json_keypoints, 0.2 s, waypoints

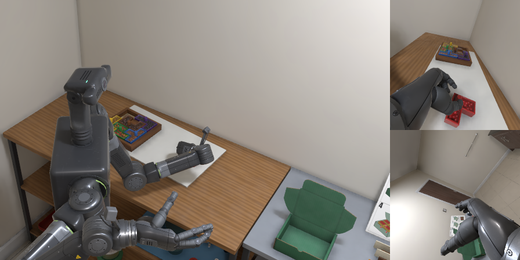R 268 -433 635, 78 60 16, 62 -76 -20, 96, tips 15 -12 123, 21 106 124, 4 106 125, -13 107 122, -28 104 102. L 418 451 90, 30 68 -67, 92 -40 0, 18, tips 15 -24 124, 15 -70 125, 6 -44 74, -10 -40 66, -21 -39 59. Base. Camera 106 -1195 1474, 16 78 -61, 99 -14 7
{"right": {"points": [173.6, -505.2, 615.8, 231.8, -389.4, 646.9, 303.7, -477.4, 623.6], "thumb": [14.9, -12.0, 123.1], "index": [21.1, 105.6, 124.2], "middle": [3.9, 106.3, 125.3], "ring": [-12.5, 106.7, 121.6], "little": [-28.2, 104.4, 102.2]}, "left": {"points": [381.3, 369.7, 170.0, 435.1, 443.7, 90.2, 400.1, 459.2, 90.0], "thumb": [15.2, -23.6, 124.3], "index": [15.2, -70.2, 125.4], "middle": [6.2, -43.6, 74.4], "ring": [-9.6, -40.0, 65.9], "little": [-21.4, -39.0, 59.1]}, "base": [0.0, 0.0, 0.000]}

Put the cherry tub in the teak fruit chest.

{"right": {"points": [173.4, -505.4, 615.8, 231.7, -389.7, 646.9, 303.5, -477.6, 623.5]}, "left": {"points": [386.3, 380.8, 145.6, 436.9, 456.3, 65.7, 408.3, 468.9, 65.6], "thumb": [15.2, -28.5, 124.3], "index": [15.3, -65.0, 125.4], "middle": [6.1, -43.2, 74.1], "ring": [-9.7, -39.9, 66.0], "little": [-21.2, -39.0, 59.2]}}
